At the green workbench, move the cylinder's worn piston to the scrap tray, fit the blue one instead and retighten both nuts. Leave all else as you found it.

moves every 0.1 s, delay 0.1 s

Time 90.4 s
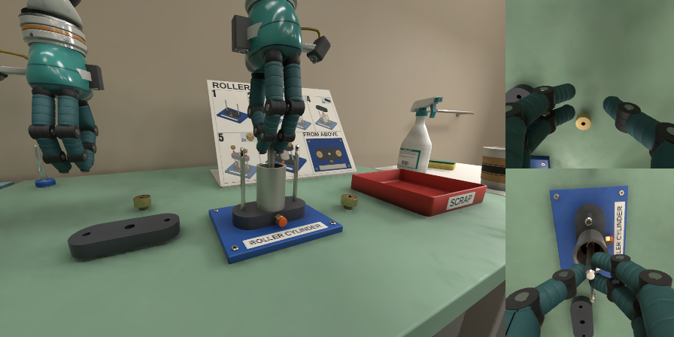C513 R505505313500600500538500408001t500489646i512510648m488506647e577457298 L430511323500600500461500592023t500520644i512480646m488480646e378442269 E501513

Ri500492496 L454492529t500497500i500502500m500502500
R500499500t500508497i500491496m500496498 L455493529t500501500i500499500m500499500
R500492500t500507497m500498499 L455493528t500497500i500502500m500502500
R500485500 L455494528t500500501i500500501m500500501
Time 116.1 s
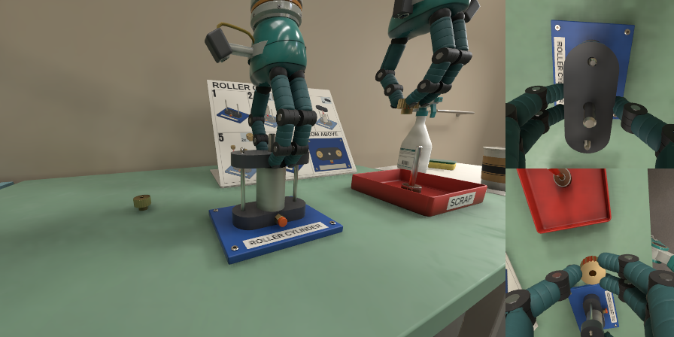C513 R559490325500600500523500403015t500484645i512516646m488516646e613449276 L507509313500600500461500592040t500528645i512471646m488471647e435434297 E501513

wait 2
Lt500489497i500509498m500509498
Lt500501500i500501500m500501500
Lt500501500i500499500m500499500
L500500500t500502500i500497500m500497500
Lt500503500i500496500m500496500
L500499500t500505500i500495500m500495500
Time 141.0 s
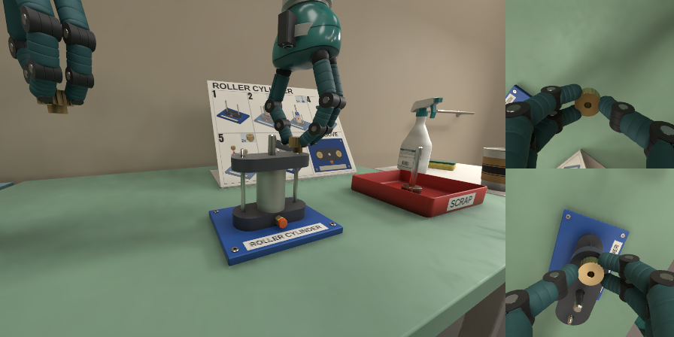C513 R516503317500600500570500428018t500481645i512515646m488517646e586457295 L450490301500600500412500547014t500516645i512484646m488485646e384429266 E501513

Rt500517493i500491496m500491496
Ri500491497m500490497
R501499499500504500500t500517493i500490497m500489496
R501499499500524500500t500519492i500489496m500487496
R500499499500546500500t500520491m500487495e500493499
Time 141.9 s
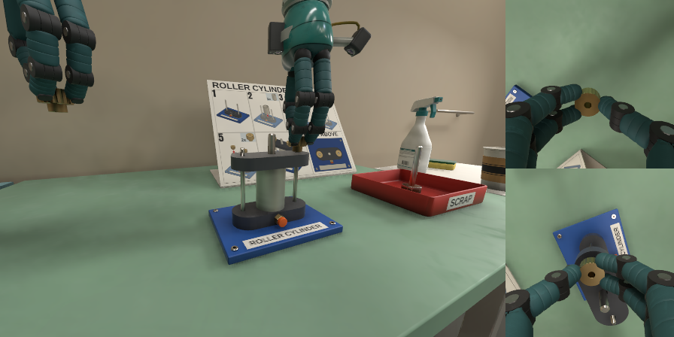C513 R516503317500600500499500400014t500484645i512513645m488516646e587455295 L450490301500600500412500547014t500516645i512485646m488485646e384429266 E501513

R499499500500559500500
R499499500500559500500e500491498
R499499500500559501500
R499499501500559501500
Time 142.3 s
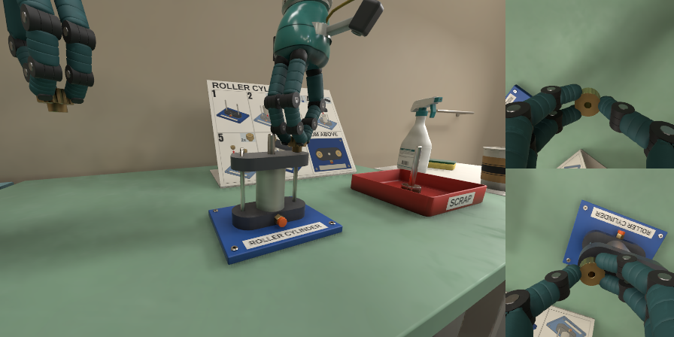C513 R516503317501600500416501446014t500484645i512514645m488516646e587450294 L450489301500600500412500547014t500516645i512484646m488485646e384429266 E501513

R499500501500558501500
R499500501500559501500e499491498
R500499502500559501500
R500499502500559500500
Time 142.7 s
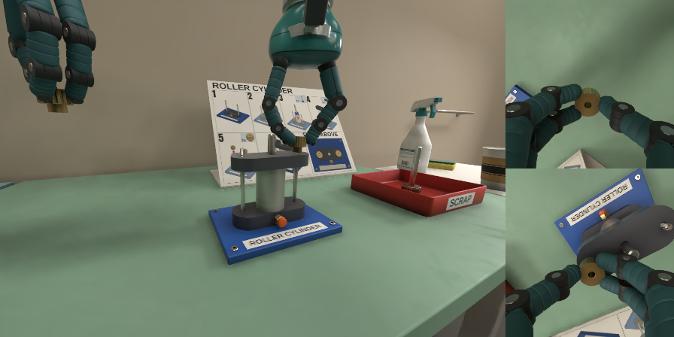C513 R516503317500600500402500520014t500484645i512514645m488516646e587448293 L450490301500600500412500547014t500516645i512484646m488485646e384429266 E501513

R500500502500559500500e498490498
R500500502500559500500
R501499502500559501500
R501500502500559501500
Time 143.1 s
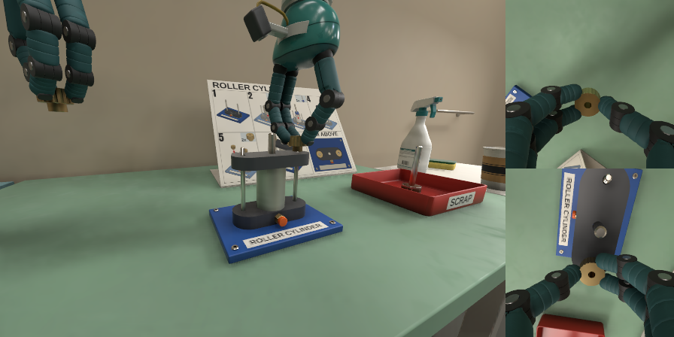C513 R516503316500600500462500593014t500484645i512514645m488516646e587444292 L450489301500600500412500547014t500516645i512484646m488485646e384429266 E501513

R501500502500559500500e498490497
R502499502500560500500
R502500502500560500500
R502500502500559500500e499489496
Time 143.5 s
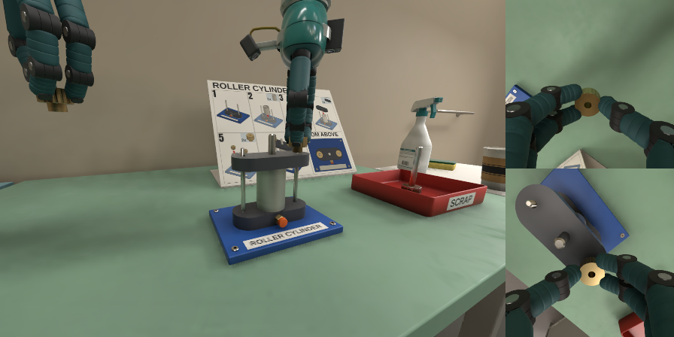C513 R516503317500600500537500593014t500484645i512514645m488516646e586441291 L450490301500600500412500547014t500516645i512484646m488485646e384429266 E501513

R502500501500559500500
R503500501500555500500
R503500500500535500500
hold
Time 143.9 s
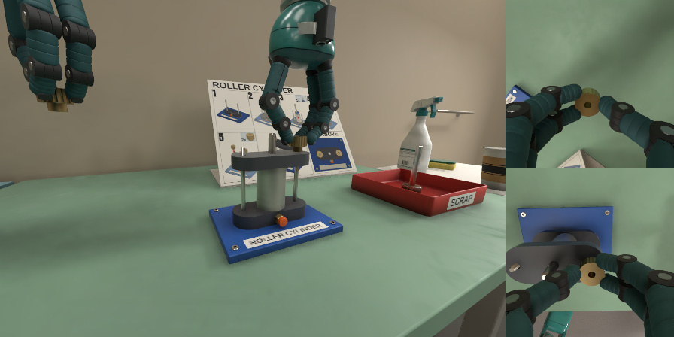C513 R516503317500600500595500533014t500484645i512514645m488516646e585437290 L450489301500600500412500547014t500516645i512485646m488485646e384429266 E501513

hold
hold
R502499500t500510497i500494498m500493498
R502498500t500501500i500499500m500499500
R502497499500492500500t500499500i500502500m500501500
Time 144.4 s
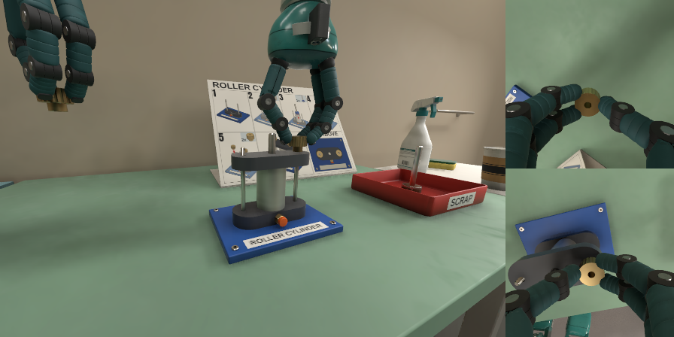C513 R516503317500600500598500522015t500483645i512514645m488516646e585437290 L450489301500600500412500547014t500516645i512484646m488485646e384429266 E501513

R502497499500482500500t500498499i500503500m500503500
R501497500500465499500t500499499e501503501
R501498500500451499500
R500499500500444499500
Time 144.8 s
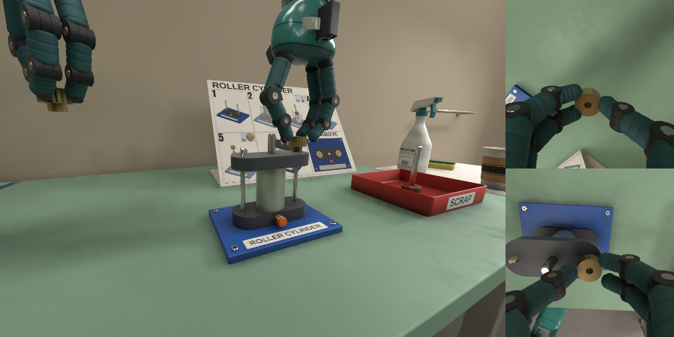C513 R516502317500600500576500565021t500480645i512517646m488519646e586438291 L450489301500600500412500547014t500516645i512485646m488485646e384429266 E501513

R501500500500443500500i500502500e503508502
R501500500500443500500
R500500500500443499500
R500501500500443499500t500499500
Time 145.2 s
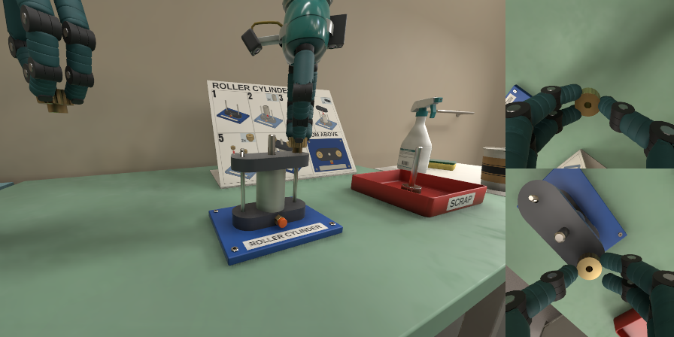C513 R516502317500600500512500599022t500480645i512518646m488520646e587441291 L450490301500600500412500547014t500516645i512485646m488485646e384429266 E501513

R500500500500443500500i500501500e501507502
R500500500500443500500m500501500
R500499500501443500500i500502501
R500500500500443499500t500499501e501508502
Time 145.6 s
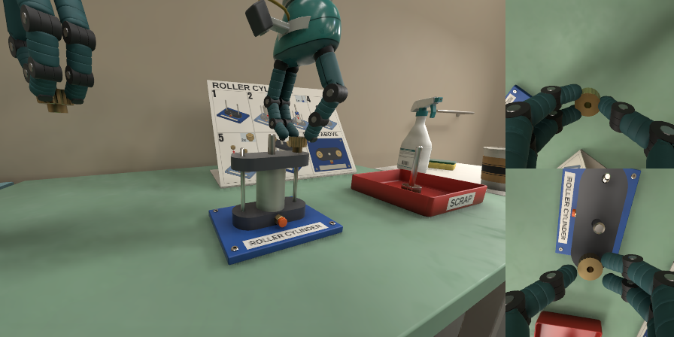C513 R516502317500600500433500575023t500479645i512519646m488520646e587445293 L450490301500600500412500547014t500516645i512485646m488485646e384429266 E501513

R500501500500442499500
R500500500500442500500e501505501
R500501500500443500500
R500499500501443499500
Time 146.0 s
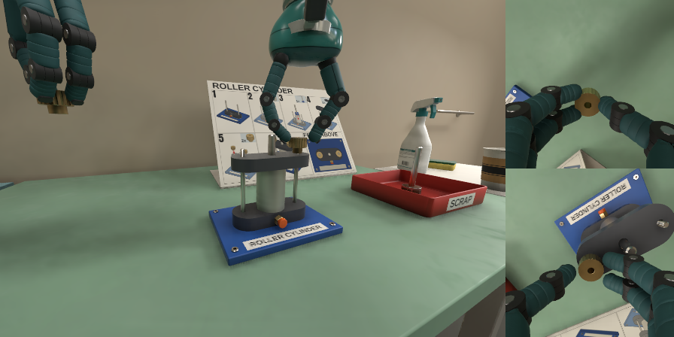C513 R516502317500600500401500488025t500478646i512520647m488520646e587449294 L450490301500600500412500547014t500516645i512484646m488485646e384429266 E501513

R500500500501443499500
R500500501500443500500e500504501
R500500500500443499500
R500500500500443499500
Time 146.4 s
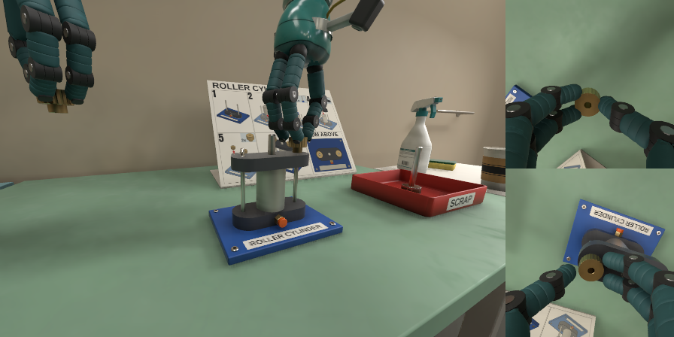C513 R516502317500600500444500417025t500478646i512520647m488520646e587452294 L450490301500600500412500547014t500516645i512484646m488485646e384429266 E501513

R500500500500443500500
R500500500500443500500e500505501
R500501500501443499500
R499503500501443499500
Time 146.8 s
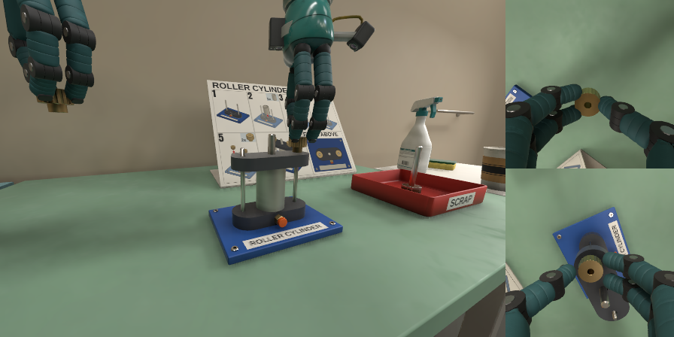C513 R516502317500600500515500401025t500478646i512520647m488520646e587454295 L450490301500600500412500547014t500516645i512484646m488485646e384429266 E501513

R499505500500446500500
R500504500500466500500
R501501500500488500500
hold
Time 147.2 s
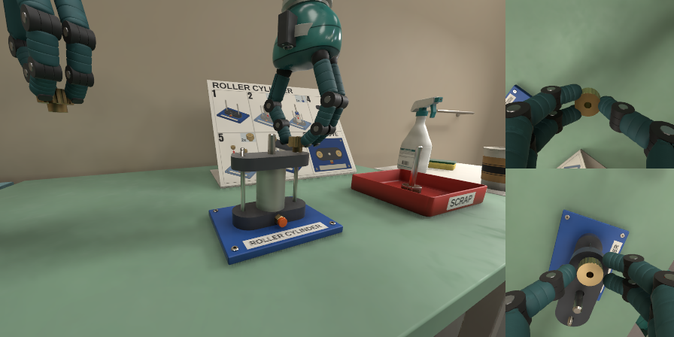C513 R516503317500600500570500429025t500478646i512520647m488520646e586458296 L450490301500600500412500547014t500516645i512484646m488485646e384429266 E501513

R500500500
Rt500505500i500496500m500497501
Rt500506500i500495500m500496501
Ri500495500m500496500
Rt500503498i500499499m500499499
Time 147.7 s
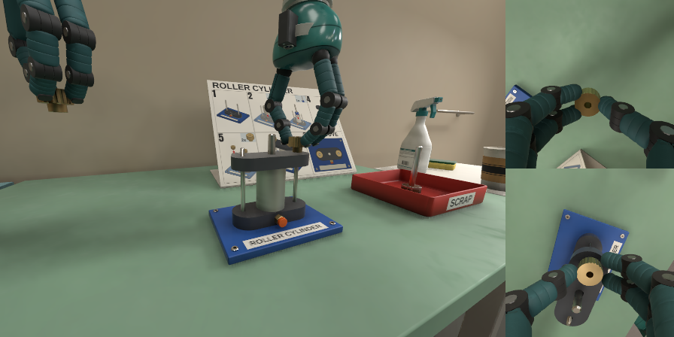C513 R516503317500600500570500429021t500480646i512518647m488519647e586458296 L450490301500600500412500547014t500516645i512484646m488485646e384429266 E501513

R500500499500504500500t500509496i500496498m500495498e501496499
R500500500500524500500t500515493i500491496m500490496e500494499
R500499500500546500500t500521491i500487495m500486495
R501499500500557500500t500520491i500487495m500486495
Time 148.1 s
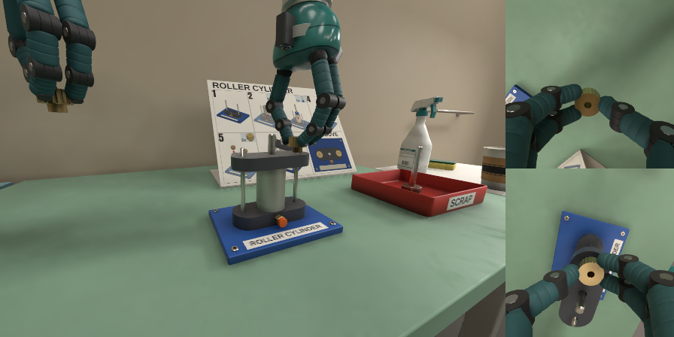C513 R516504317500600500551500414015t500483645i512515645m488516646e586456295 L450490301500600500412500547014t500516645i512484646m488485646e384429266 E501513

R501499499500559501500t500520491i500487495m500485494e502493498
R500499499500559501500i500487495
R500499499500559500500
R500499500499558500500e501492498
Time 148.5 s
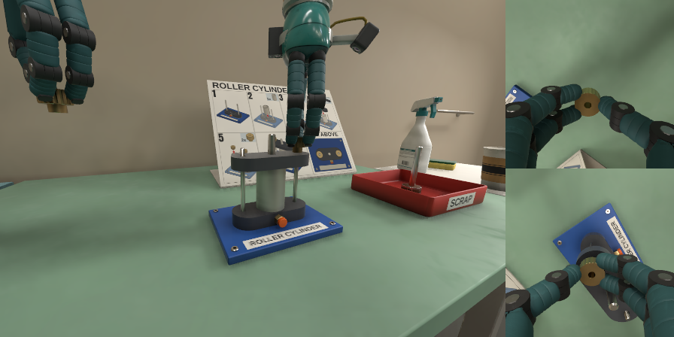C513 R516504317500600500477500403014t500484645i512514645m488516646e587454295 L450490301500600500412500547014t500516645i512484646m488485646e384429266 E501513

R499499500500558501500
R499499500500559501500
R499499500500559501500e501493498 Lt500483493i500513495
R499499501500559500500
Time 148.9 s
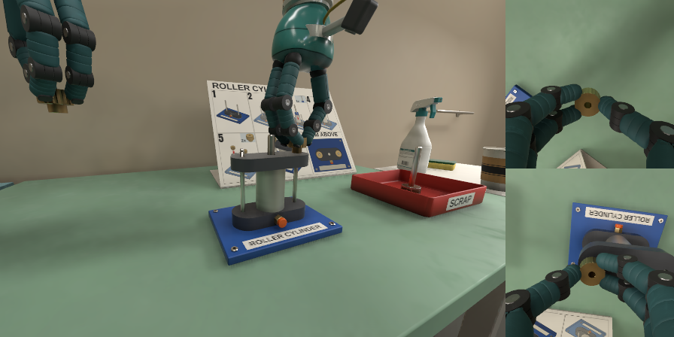C513 R516504317500600500406500466014t500484645i512514645m488516646e587451294 L450490301500600500412500547014t500516645i512485646m488485646e384429266 E501513

R499499501500559500500
R499499501500559501500e500492498
R500499502500559501500
R500499502500559500500
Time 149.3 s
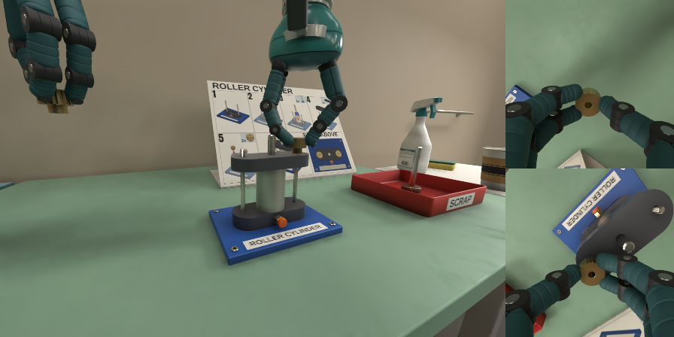C513 R516504317500600500413500550014t500484645i512514645m488516646e587448293 L450490301500600500412500547015t500517645i512485646m488486646e384429266 E501513

R500499502500559500500e500489497
R500499502501559500500
R501499502501559500500
R501499502500560500500
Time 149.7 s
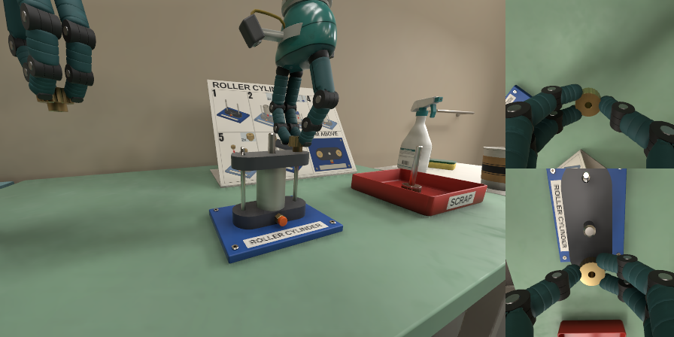C513 R516503317500600500472500596014t500484645i512514645m488516646e587444293 L450489301500600500412500547015t500517645i512485646m488486646e384429266 E501513

R501499502500560501500e501490496
R502499502500559500500
R502499502500559500500
R502499501500559500500e499489496
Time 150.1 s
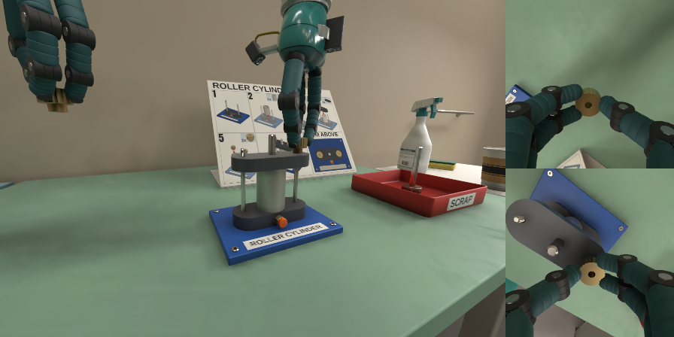C513 R516504317500600500565500576014t500484645i512514645m488516646e586441291 L450490301500600500412500547015t500517645i512485646m488486646e384429266 E501513

R502499501500555500500
R502499501500535500500
R502499500
Ri500486494
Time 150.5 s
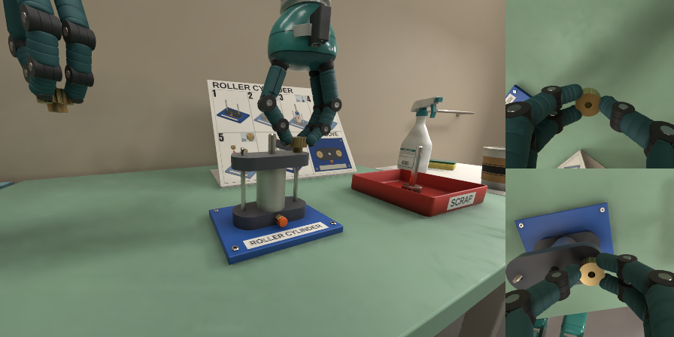C513 R516504317500600500597500523014t500484645i512514645m488516646e585438291 L450490301500600500412500547015t500517645i512485646m488486646e384429266 E501513

hold
Rt500515494i500489496m500489496
Rt500505498i500496499m500496499
R502498500t500499500i500501500m500501500 Lt500481492i500512495m500518492
Rt500498500i500502500m500502500
Rt500498500i500504500m500504500 L502500500
Rt500497499i500504500m500505500 L510499501
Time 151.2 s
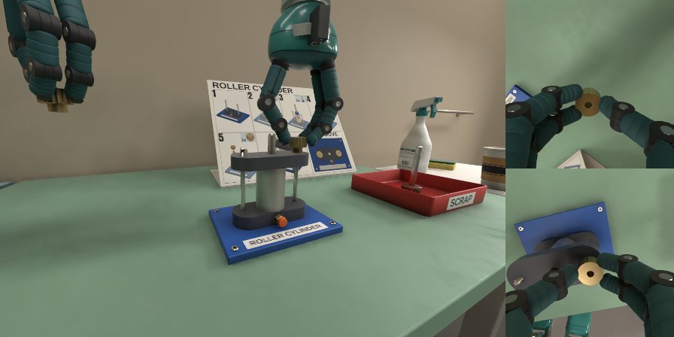C513 R516503317500600500598500522019t500480646i512516646m488517646e585438290 L450490301500600500412500547014t500517645i512485646m488486646e384429266 E501513

R501498500t500488499i500513500m500512500 L520498504
R501490500t500480500i500521501m500519501 L532498507
R501480500500498500500t500475501i500526501m500525501 L542499508
R507472501500486500500t500476500i500525500m500524500 L547499509
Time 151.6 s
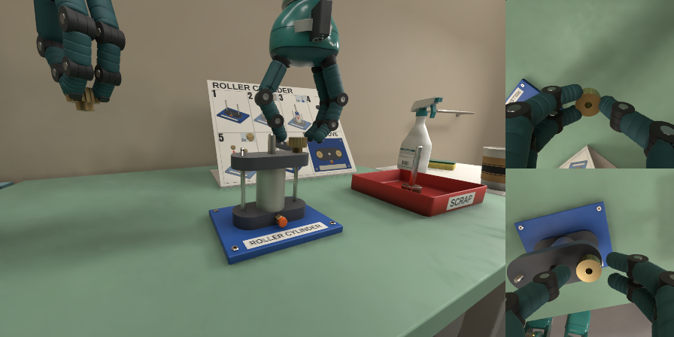C513 R516501317500600500598500522042t500469645i512527646m488528646e586437290 L458489302500600500412500547014t500517645i512485646m488486646e390427272 E501513

R517470503500473500500 L548500509e543489524
R532473506500466500500m500509499 L548502509
R544478508500463500500t500498500i500504500 L548504509
R550485509500462499500e533503482 L546508509
